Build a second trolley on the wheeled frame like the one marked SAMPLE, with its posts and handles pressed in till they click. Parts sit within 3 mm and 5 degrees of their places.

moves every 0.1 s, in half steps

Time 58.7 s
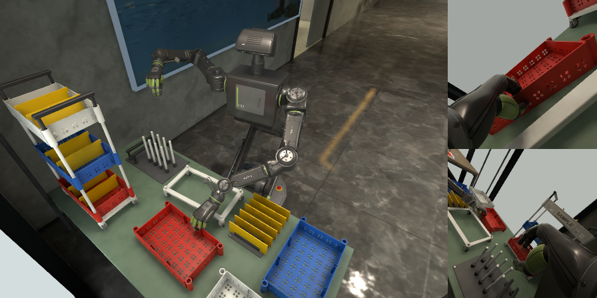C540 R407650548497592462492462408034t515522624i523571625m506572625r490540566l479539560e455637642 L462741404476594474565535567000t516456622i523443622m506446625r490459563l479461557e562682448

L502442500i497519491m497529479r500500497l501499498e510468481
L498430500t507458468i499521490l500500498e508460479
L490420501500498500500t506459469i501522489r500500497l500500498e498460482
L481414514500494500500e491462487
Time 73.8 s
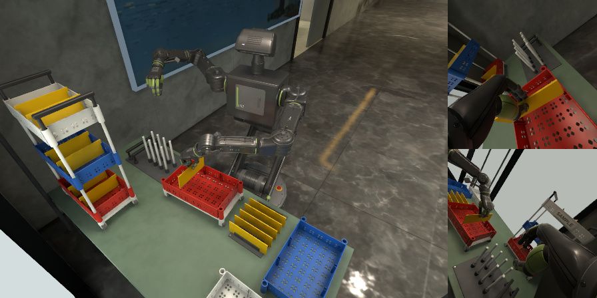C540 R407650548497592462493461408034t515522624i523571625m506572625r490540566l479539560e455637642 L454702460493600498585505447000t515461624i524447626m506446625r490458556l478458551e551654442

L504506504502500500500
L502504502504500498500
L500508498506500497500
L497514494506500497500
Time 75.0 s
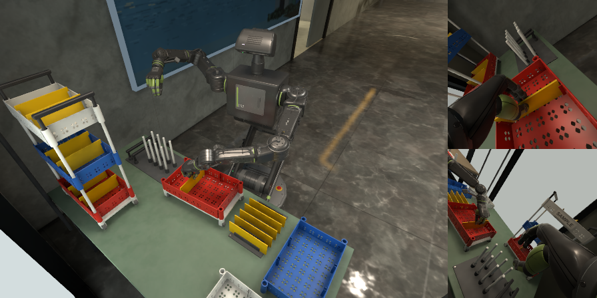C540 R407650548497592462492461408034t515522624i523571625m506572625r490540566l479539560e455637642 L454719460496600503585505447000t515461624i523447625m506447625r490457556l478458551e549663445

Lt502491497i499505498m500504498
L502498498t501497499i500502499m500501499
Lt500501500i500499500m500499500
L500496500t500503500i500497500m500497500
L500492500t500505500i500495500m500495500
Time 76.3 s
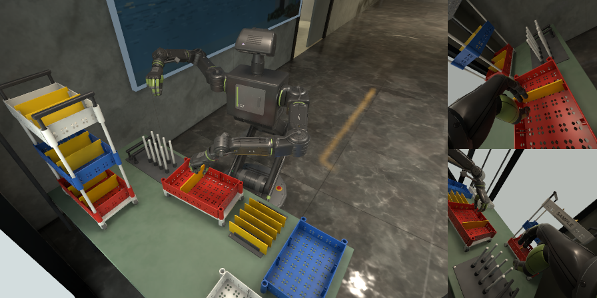C540 R407650548497592462493461408034t515522624i523571625m506572625r490540566l479539560e455637642 L469699448495600501596505472017t515469624i524437625m506438625r490459563l478460557e569650437

L608484438502450498500r500500502l501500502e617466487
L611496444502450500500r500500502
L615504445500450500500r500500502
L615512451500450498500l500500501
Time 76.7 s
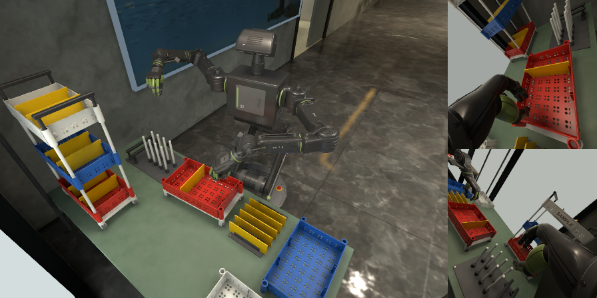C540 R407650548497592462492461408034t515522624i523571625m506572625r490540566l479539560e455637642 L489697437495600500600505505017t515469624i524437625m506438625r490459565l479460558e594645436

L616520453500450498500
L614528457500450498500
L615536461502450498500
L613544466502450500500e587514543
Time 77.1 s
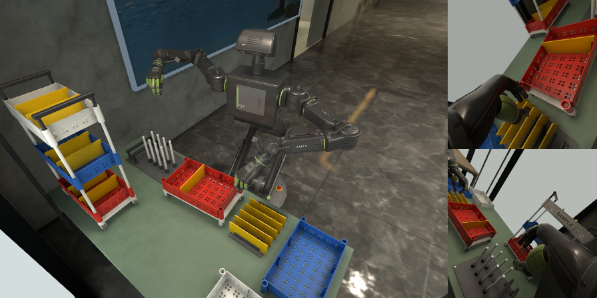C540 R407650548497592462492461408034t515522624i523571625m506572625r490540566l479539560e455637642 L517703427496600498589504545017t515469624i524437625m506438625r490459566l479461559e616647443

L609552468500450500500e577512544
L596560474500452498500
L580568481500458498500
L551566488500468498500
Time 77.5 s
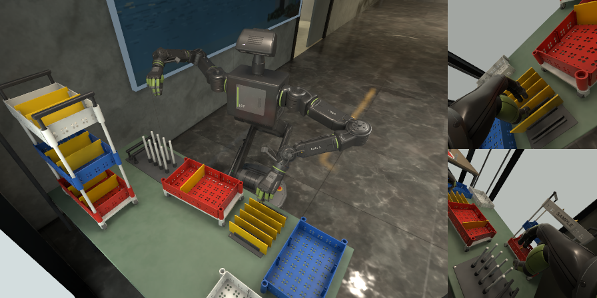C540 R408649548497592462493461408034t515522624i523571625m506572625r490540566l479539560e455637642 L538716422497600496569504573017t515469624i524437625m506438625r490459566l479461559e630651452

L525560493500480500500
L508538495500490500500
hold
hold
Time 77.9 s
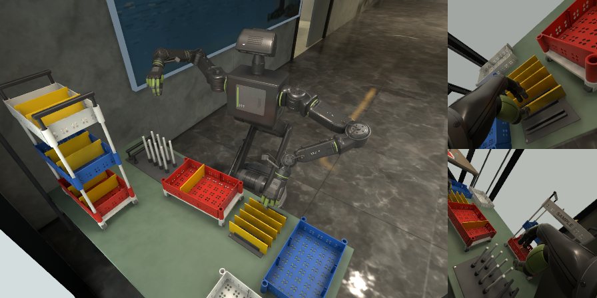C540 R408649548497592462493461408034t515522624i523571625m506572625r490540566l479539560e455637642 L542725421498600496561504579017t515469624i524437625m506438625r490459566l479461559e630654452

hold
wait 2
L498500498
hold
hold
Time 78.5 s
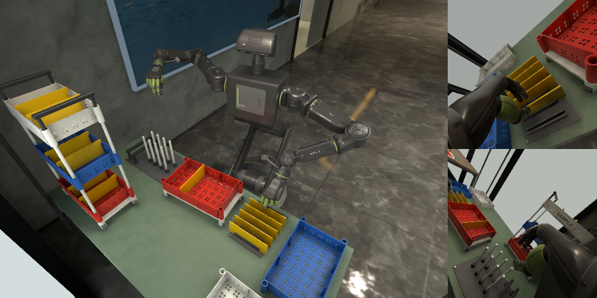C540 R408650548497592462493461408034t515522624i523571625m506572625r490540566l479539560e455637642 L541724421498600496561504579017t515469624i524437625m506438625r490459566l479461559e630654452

hold
L500518498
L500536498
L500542500
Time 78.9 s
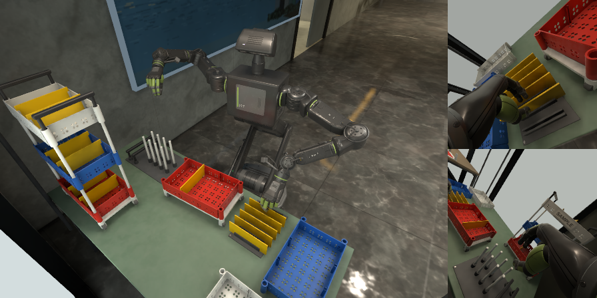C540 R408650548497592462493461408034t515522624i523571625m506572625r490540566l479539560e455637642 L541729421498600496561504579017t515469624i524437625m506438625r490459566l479461559e629656452

L500534498
L500520498
hold
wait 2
Lt500496500i500505500m501505500
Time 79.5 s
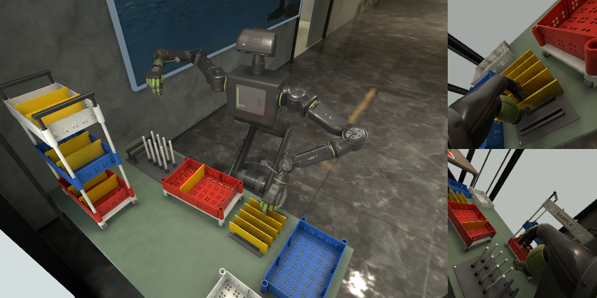C540 R408649548497592462493461408034t515522624i523571625m506572625r490540566l479539560e455637642 L541733421498600496561504579017t515469624i524437625m506438625r490459566l479461559e628658451

L502500500500500502500
Li500505500m500505500
L500502500t500497500i500506500m500505500
Lt500497500i500505500m500505500
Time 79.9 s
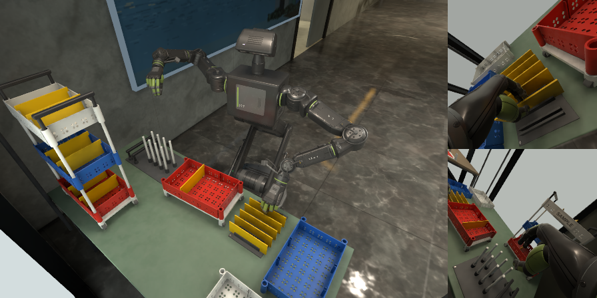C540 R408649548497592462493461408034t515522624i523571625m506572625r490540566l479539560e455637642 L541733421497600496561505579007t515465624i524443626m506443625r490459566l479461559e629658452

L500502498i500506500m500505500
L500502498t500497501i500505500m500504500
Lt500498499i499502499m500501499
L500490500t501493498i499504498m499503498r500500499l500500499
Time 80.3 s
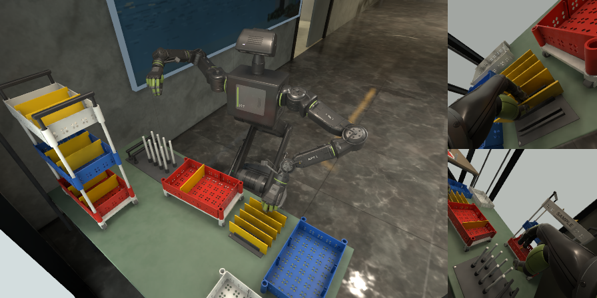C540 R408650548497592462493461408034t515522624i523571625m506572625r490540566l479539560e455637642 L541733421497600496561505579002t515464625i524448626m507447626r490459566l479461559e628658452

L502474500t501487495i498505497m499505497r500500497l501500497
L500452500500502500500t501487495i498507497m499506497e510474503
L500436502500506500500t501486495i498507497m500507497r500500497
L497416508500520500500r500500497l500500498
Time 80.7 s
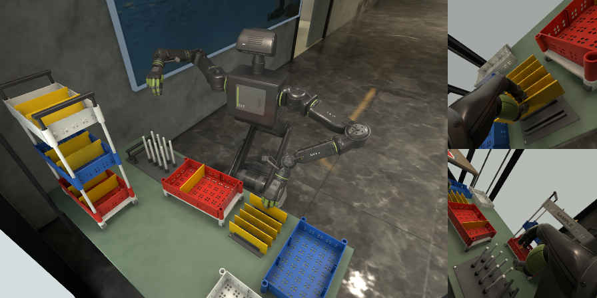C540 R408649548497592462493461408034t515522624i523571625m506572625r490540566l479539560e455637642 L541724422497600496563505578000t515462624i524448625m506447625r490459563l479461556e631653452

L492400517500534500500l500500498
L481390526500544500500r500500497l500500498
L470388535500548500500r500500497l500499498
L452392539500550500500
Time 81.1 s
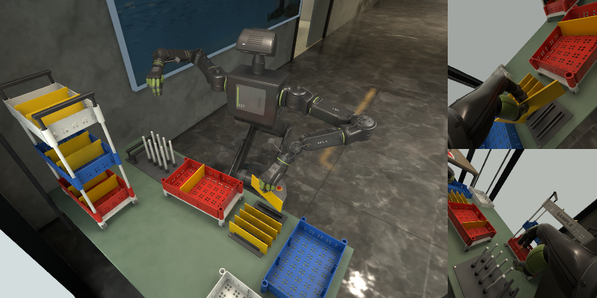C540 R408649548497592462493461408034t515522624i523571625m506572625r490540566l479539560e455637642 L537702427496600497583505556000t515462624i524448625m507448625r491460559l479460554e634646455

L434402541502550500500r499499498l500499498
L416416541502552500500e435466455
L406430538502550500500e416468449
L393446536500550500500r500499498l500499499e402470448
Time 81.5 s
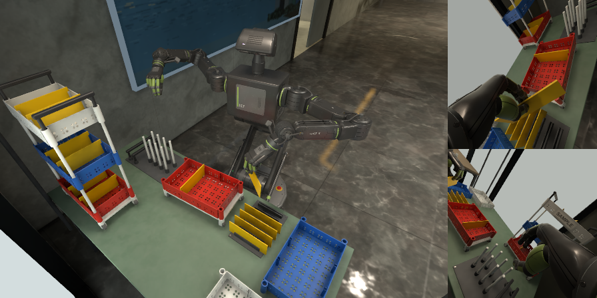C540 R408649548497592462493461408034t515522624i523571625m506572625r490540566l479539560e455637642 L520683436495600499597505522000t515462624i524448625m507448625r490459557l478459552e622640446

L385464533500550500500
L380484529500550502500
L380502525500550502500
L384528521500550502500
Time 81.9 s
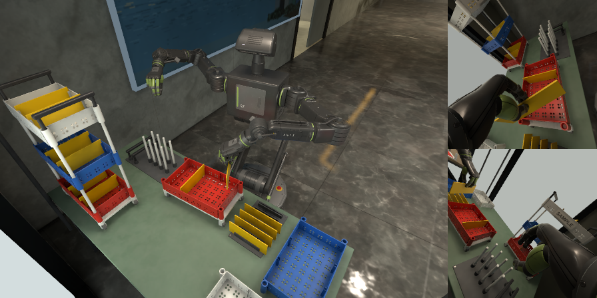C540 R407650548497592462492462408034t515522624i523571625m506572625r490540566l479539560e455637642 L495679443495600501599505485000t515462624i524448625m507448625r490458556l478458551e596638437

L393550518500548502500
L421566511500542502500e401542499
L450572505500536502500
L480566500498524502500
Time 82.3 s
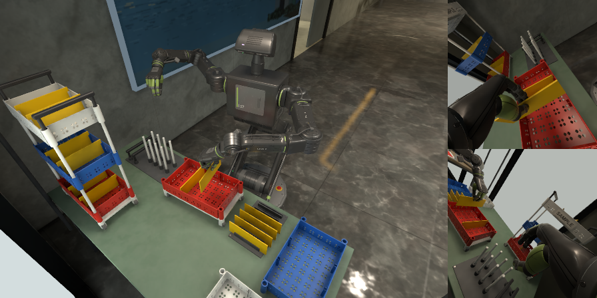C540 R407650548497592462492462408034t515522624i523571625m506572625r490540566l479539560e455637642 L477692445495600503589506454000t515462624i524448625m507448625r490458556l478458551e574647436

L496552498498514502500
L502530498
L502512500
hold
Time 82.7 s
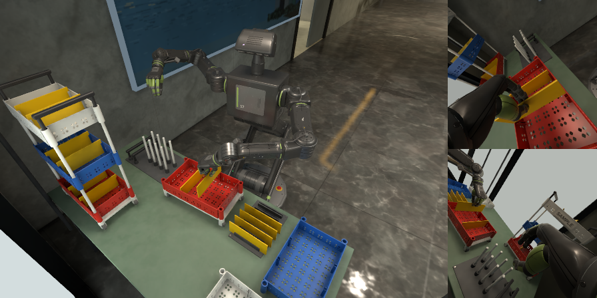C540 R407650548497592462493462408034t515522624i523571625m506572625r490540566l479539560e455637642 L476700445495600503586506449000t515462624i524448625m507448625r490458556l478458551e572653437

hold
hold
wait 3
L504496500
hold
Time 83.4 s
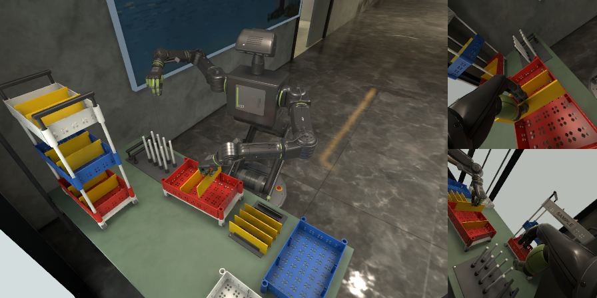C540 R407650548497592462492461408034t515522624i523571625m506572625r490540566l479539560e455637642 L476699445495600503586506449000t515462624i524448625m507448625r490458556l478458551e572653436

hold
hold
L502502504494502505500
L501506508489504509500
L503512506491502509500
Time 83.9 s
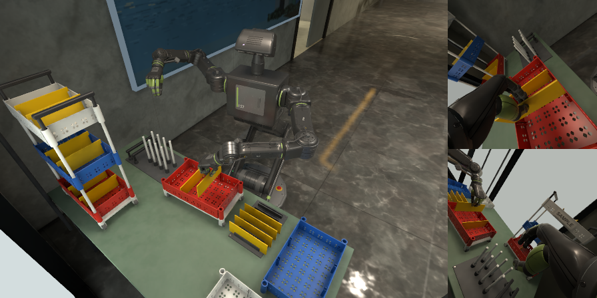C540 R407650548497592462492462408034t515522624i523571625m506572625r490540566l479539560e455637642 L476700446492600499585506447000t515462624i524448625m507448625r490458556l478458551e574653436

L502512502
L504510502
L504506502t502487496i499506498m499508496r500499500
L502506500502500498500
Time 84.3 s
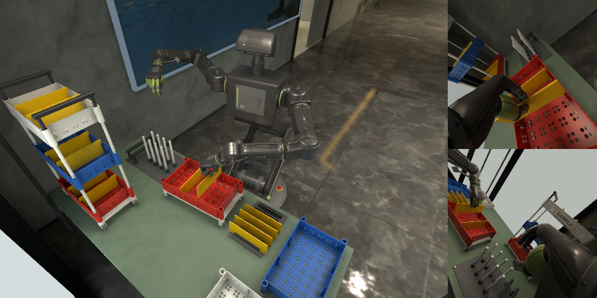C540 R407650548497592462493462408034t515522624i523571625m506572625r490540566l479539560e455637642 L476702447490599497585507447000t515462624i524448625m507448625r490458556l478458551e575654436

L500508496506500495500
L497514494506500495500
L497520494506500497500
L500536496
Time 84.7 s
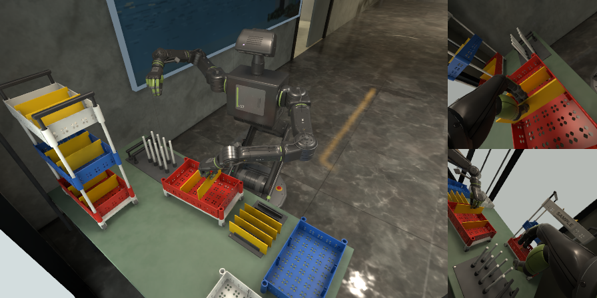C540 R407650548497592462492461408034t515522624i523571625m506572625r490540566l479539560e455637642 L476705446492600501585507448000t515462624i524448625m507448625r490457556l478458551e573656437

L502550498e496520504
L502560502
L504564500
L504548500
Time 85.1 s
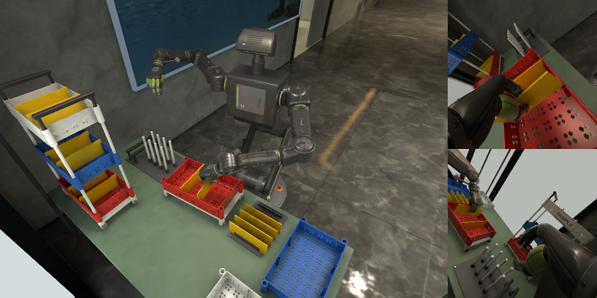C540 R408650548497592462492461408034t515522624i523571625m506572625r490540566l479539560e455637642 L475715446492600502585508448000t515462624i524448625m507448625r490457556l478458551e572661438

hold
Li498507497m499506497
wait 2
L504506500
L502492500498500500500
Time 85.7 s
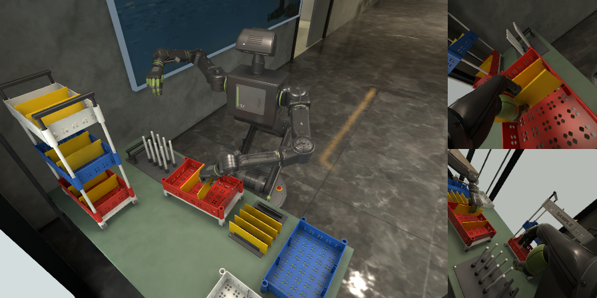C540 R408650548497592461492461408034t515522624i523571625m506572625r490540566l479539560e455637642 L475715446492600501585507448000t515462624i524448625m507448625r490457556l478458551e572661438

L502478502490500505500
L504464504481502510500
L506460503481502508500
L504466504485502508500
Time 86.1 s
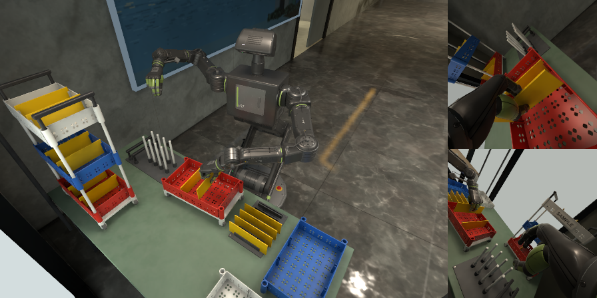C540 R407650548497592462493462408034t515522624i523571625m506572625r490540566l479539560e455637642 L476710446488599490584505446000t515463624i524448625m507448625r490457556l478458551e575657437

L502478502490500505500e510480497
L502490500e502486498
hold
hold
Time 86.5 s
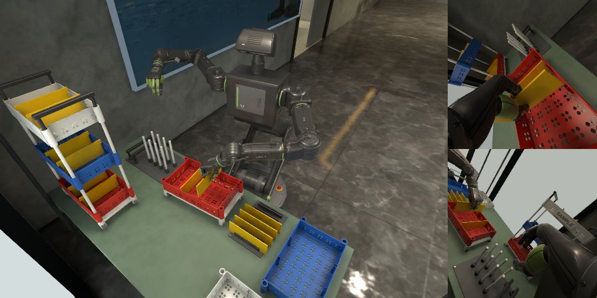C540 R407650548497592462492462408034t515522624i523571625m506572625r490540566l479539560e455637642 L476707446486598486584505446000t515463624i524448625m507448625r490457556l478458551e576654436

hold
hold
L502502502494500505500
L502506504489498509500
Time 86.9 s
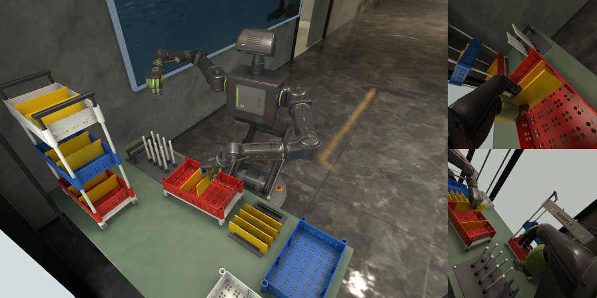C540 R407650548497592462492462408034t515522624i523571625m506572625r490540566l479539560e455637642 L476707446484598485584505446000t515463624i524448625m507448625r490457556l478458551e577654436

L504512502
L504512500496500502500
L502510502
L504506504
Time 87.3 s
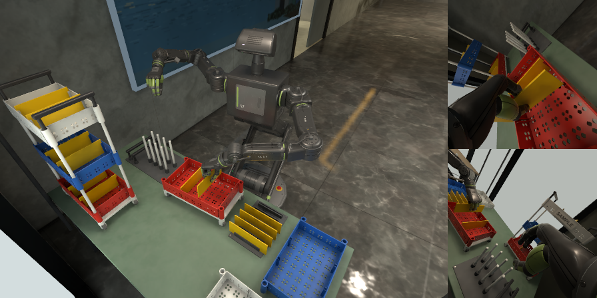C540 R407650548497592462493461408034t515522624i523571625m506572625r490540566l479539560e455637642 L476710446482596481584505446000t515463624i524448625m507448625r490457556l478458551e578655436

L502506502504500498500
L502508498508500497500
L500516496508500497500
L499522494504500498500
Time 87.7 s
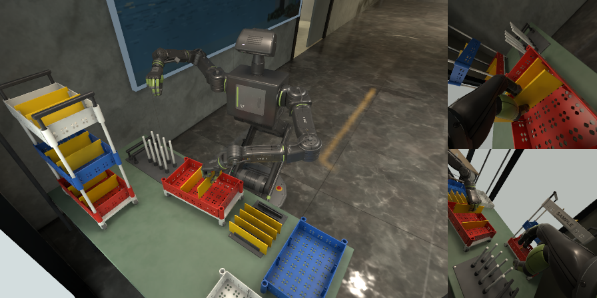C540 R407650548497592462492461408034t515522624i523571625m506572625r490540566l479539560e455637642 L476711447483597484584506446000t515463624i524448625m507448625r490457556l478458551e577657437

L498514496502500498500
hold
hold
hold
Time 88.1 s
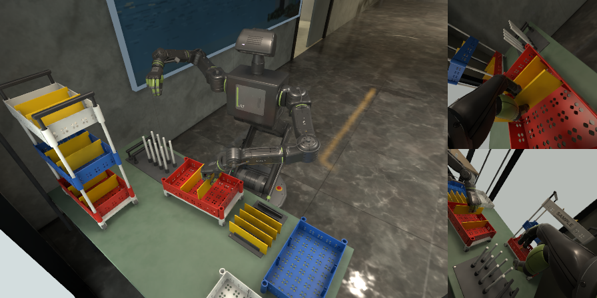C540 R407650548497592462492461408034t515522624i523571625m506572625r490540566l479539560e455637642 L476714446484598485584505446000t515463624i524448625m507448625r490457556l478458551e576658437

L502514498
L502528498
L502536500
L502536498
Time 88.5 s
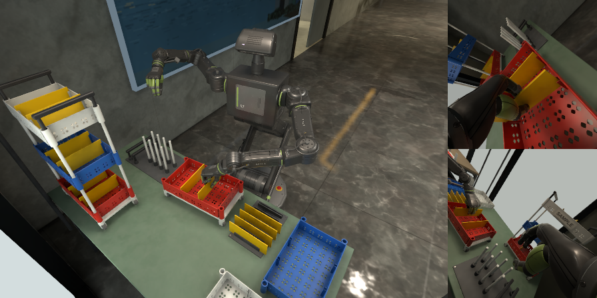C540 R407650548497592462492461408034t515522624i523571625m506572625r490540566l479539560e455637642 L476720446484598485584505446000t515463624i524448625m507448625r490457556l478458551e576661437

L502538500e496516504
L500532498e494508503
L502518498e498506502
L502506500
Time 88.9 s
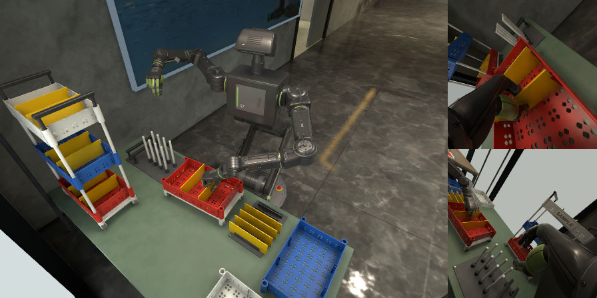C540 R407650548497592462492461408034t515522624i523571625m506572625r490540566l479539560e455637642 L476726446484598485584505446000t515462624i524448625m507448625r490457556l478458551e575664438

hold
hold
R487524493504502500500t500504500i500495500m500495500 Lt502490496i498505498m499505497
R472550485508504499500 L502498500t501497499i499502499m500502499
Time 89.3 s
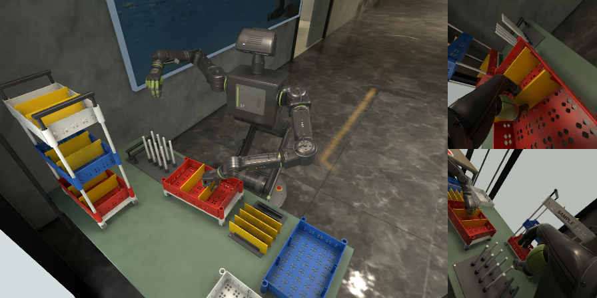C540 R406653547497593463491463407031t515524624i523569625m506569625r490540566l479539560e454637642 L476726446484598485584505446000t515463624i524448625m507448625r490457556l478458551e575664438

R459572472516510496500t500505500i500498500m500498500l500500499 L500496498t500501500i500499500m500499500
R450584463524514495500t502523493i499490497m500490496r500500498l500500498 Lt500503500i501497500m500497500
R447592455530518495500t500507498i500496499m500496499r500500499l500500499 L500492498t500505500i501495500m500495500
R446598451532518495500t502519493i499488497m500489496r500500497l500500498 L502486500t500507500i500490500m500490500r500501502l501502502
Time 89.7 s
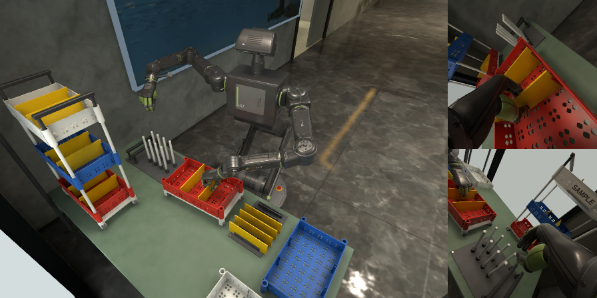C540 R395672540498598481480481404009t516538621i523562624m506562623r490540565l479539559e444632635 L476725446484598485584505446008t515467624i525445625m507444625r490457556l478458551e575663438

R459600458530518495500t499488504i501505502m500505503r500500501l500500501 L502464500t500504500i499492500m500492500r500502506l500501503
R470598469526518495500 L502442500t500501500m499495500r500501505l501502506
R486584481520514498500m500507503 L508416499r500501503
R495566492512508499500 L518404498500498502500r500500502l500500503e519446490
